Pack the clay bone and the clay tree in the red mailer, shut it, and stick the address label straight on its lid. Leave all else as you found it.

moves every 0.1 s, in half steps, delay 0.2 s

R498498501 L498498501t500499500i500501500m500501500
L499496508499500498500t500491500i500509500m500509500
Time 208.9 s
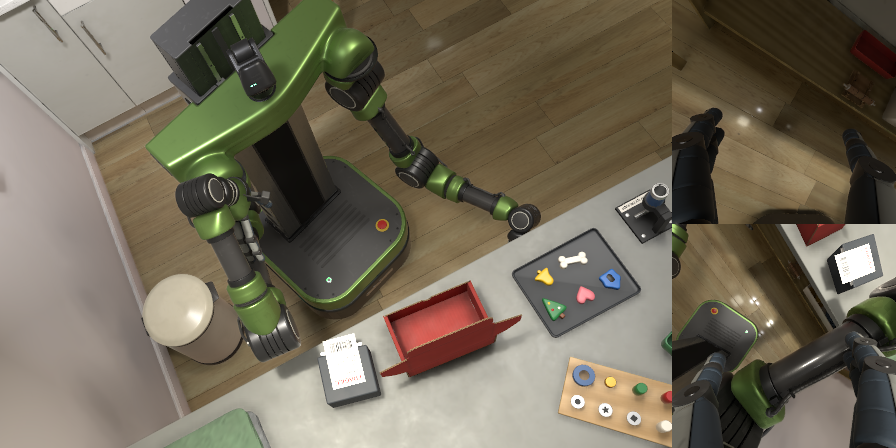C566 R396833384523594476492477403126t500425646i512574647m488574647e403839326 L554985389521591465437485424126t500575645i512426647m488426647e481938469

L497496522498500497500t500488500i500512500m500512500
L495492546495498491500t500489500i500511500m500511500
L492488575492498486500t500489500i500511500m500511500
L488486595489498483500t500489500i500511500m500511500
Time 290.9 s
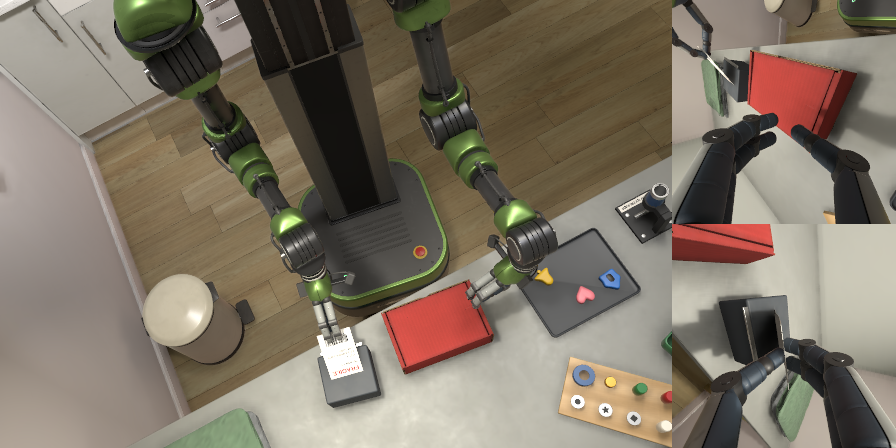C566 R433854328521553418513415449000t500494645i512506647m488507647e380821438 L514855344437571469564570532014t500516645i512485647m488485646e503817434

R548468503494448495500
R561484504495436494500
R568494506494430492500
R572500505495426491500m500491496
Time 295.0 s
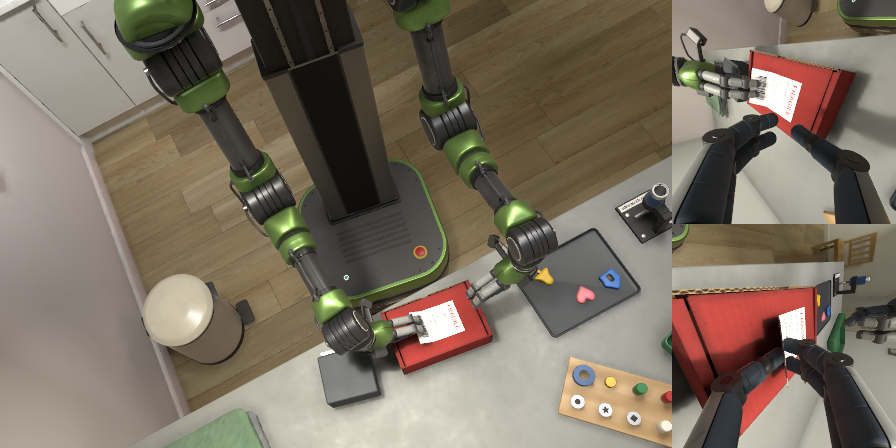C566 R479869332577559526556419519000t500494645i512506647m488507646e404814396 L514855344437571469564570532014t500516645i512485647m488485646e503817434

L452516487
L434524480
L421530475
L416532473500502500500
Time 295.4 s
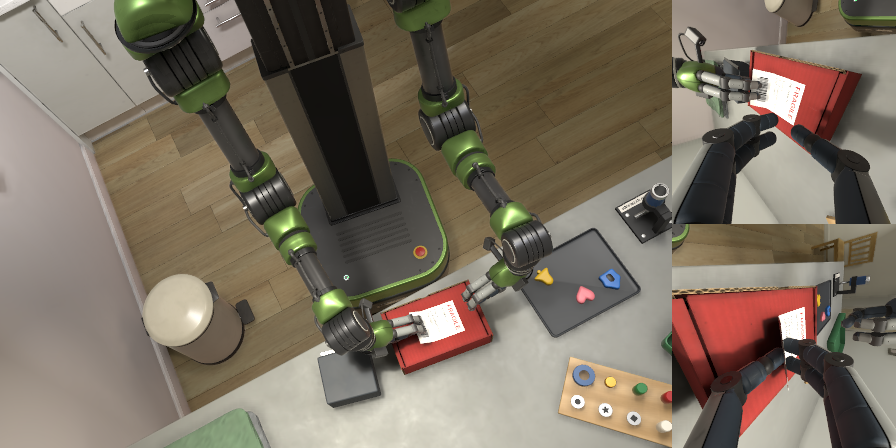C566 R479869332577559526556419519000t500494645i512506647m488507646e404814396 L509857342437571469564570532014t500516645i512485647m488485646e502818434

L422534477
L435534482
L456534489
L472532494
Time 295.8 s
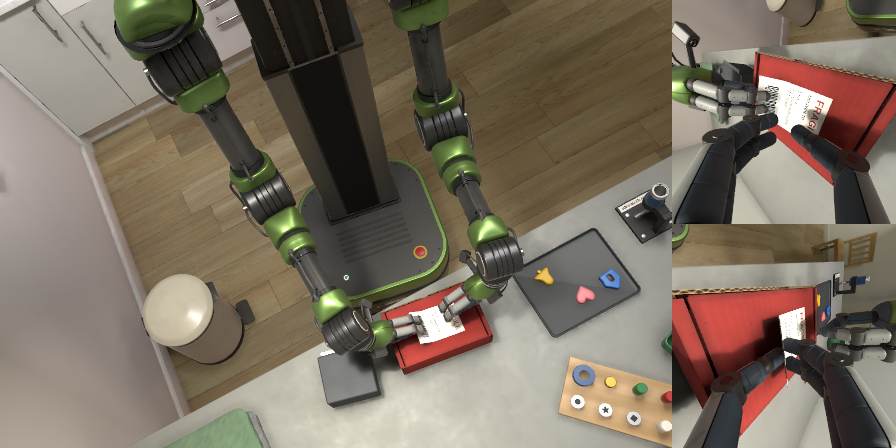C566 R479869332577559526556419519000t500494645i512506647m488507646e404814396 L496863338437572470564570532014t500516645i512485647m488485646e498818433

L488528497
L494524499
L498516501
L498512501t500501501
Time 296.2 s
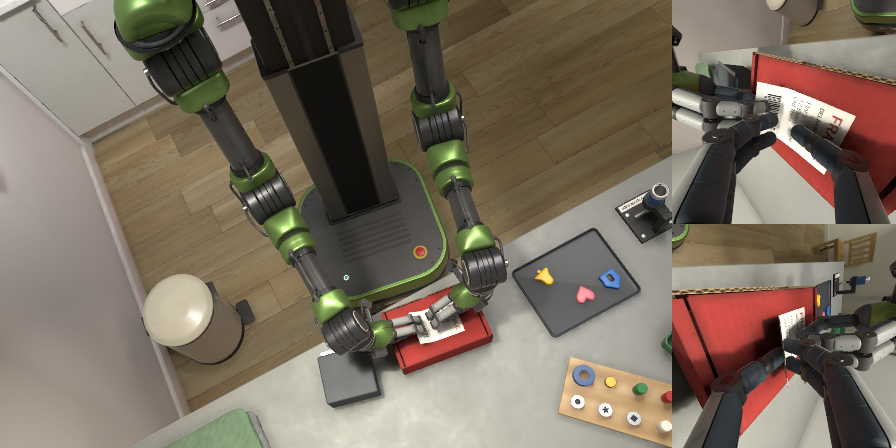C566 R479869332577559526556419519000t500494645i512506647m488507646e404814396 L491869336437571469564570532014t500516645i512485647m488485646e498818432

hold
L497506502t500504502
Lt500506503
Lt500507503
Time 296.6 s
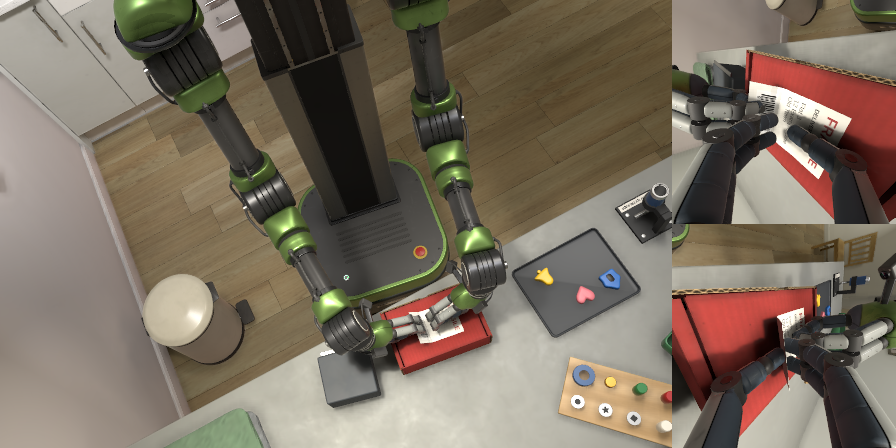C566 R478869332577559526556419519000t500494645i512506647m488506646e404814396 L491870336437571469564570532009t500512644i512485647m488485646e498818432

Lt500508503
Lt500509503
Rt500504498i500495498m500495498 Lt500510504
Rt500501500i500499500m500499500
Rt500498500i500502500m500502500 Lt500511504
Rt500497500i500503500m500503500 Lt500512504
Rt500496500i500504500m500504500
Rt500492500i500507500m500507500 Lt500513504
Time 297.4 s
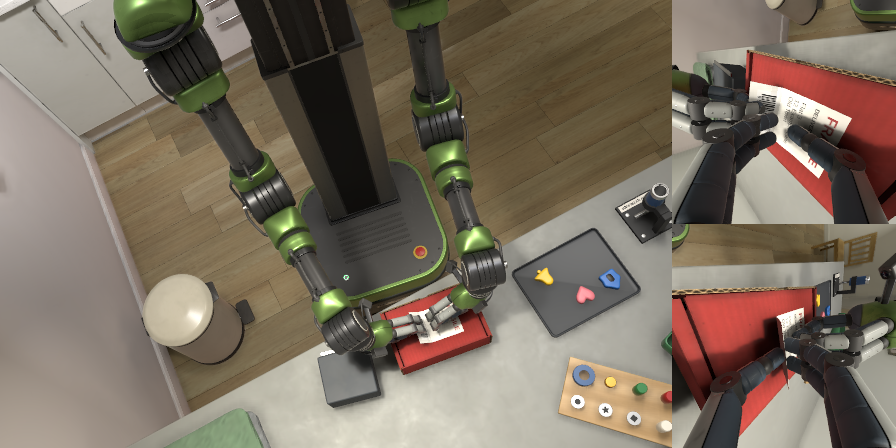C566 R478869332577559526556419519000t500492645i512508647m488508646e404814396 L491870336437571469564570531010t500513645i512485647m488485646e498818432

Rt500491501m500505500
Rt500491501 Lt500514504
Rt500493501 Lt500515504
Rm500501500
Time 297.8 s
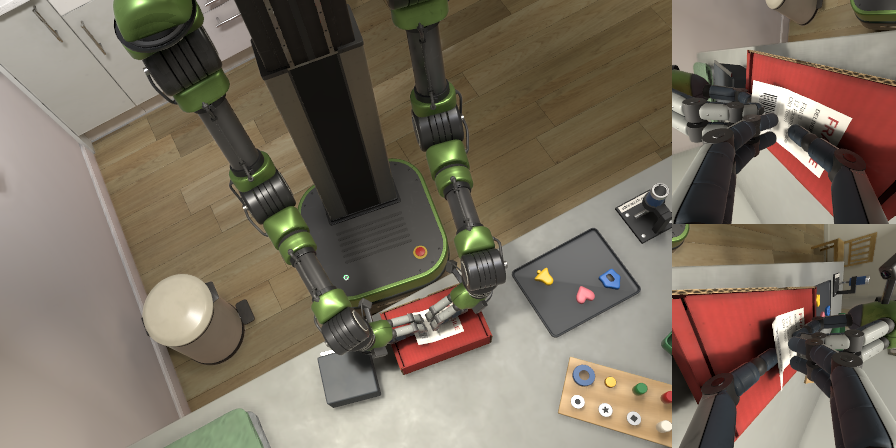C566 R478868332577559526556419519012t500485645i512514647m488514646e404814396 L491869336437571469564570531011t500513645i512485647m488485646e498818432

Lt500515504
Lt500516504
R498500501
Rt500498500 Lt500517504
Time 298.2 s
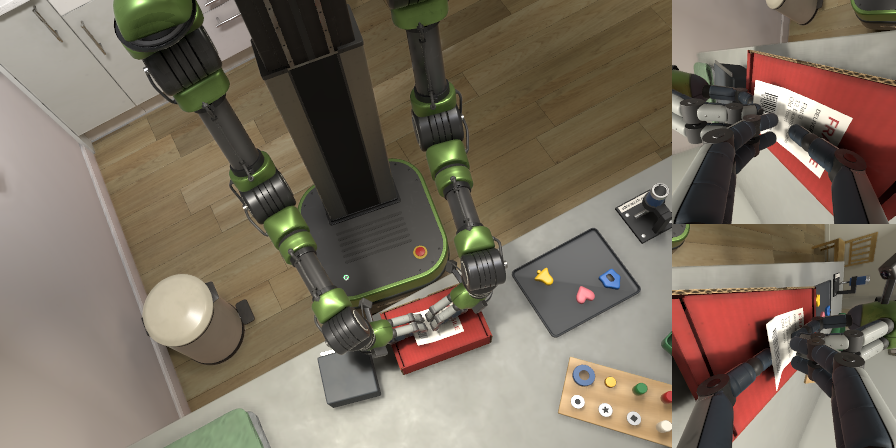C566 R479868332576559525556419519016t500481645i512515647m488515646e404814396 L491869336437571469564570531012t500514645i512485647m488485646e498818432

Rt500499500
R498500501 Lt500518504
R498498501t500500501
Rt500501500
R496496501 Lt500518503
R494496499t500502500 Lt500519503
R490494497 Lt500519504
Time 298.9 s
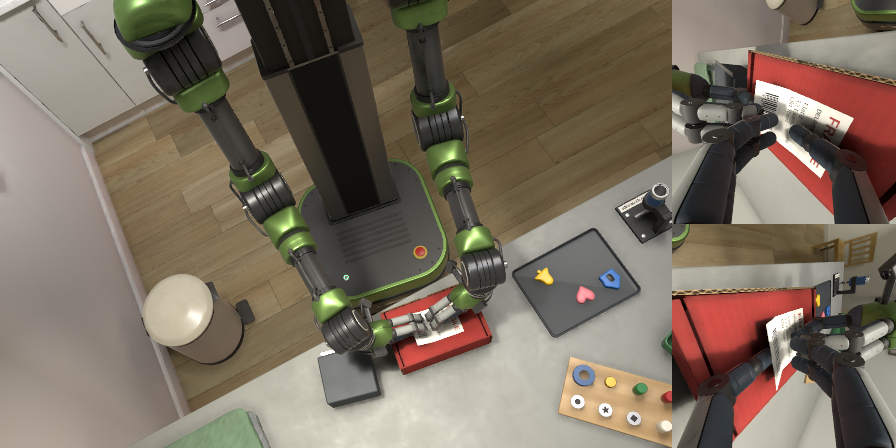C566 R478868332577559526556419519016t500482646i512515647m488515646e404814396 L491869336437571469564570531012t500515645i512485647m488485646e498818432

R488494497t500503500
R484496495t500503499
R481496495
R475496491t500503498 Lt500519504
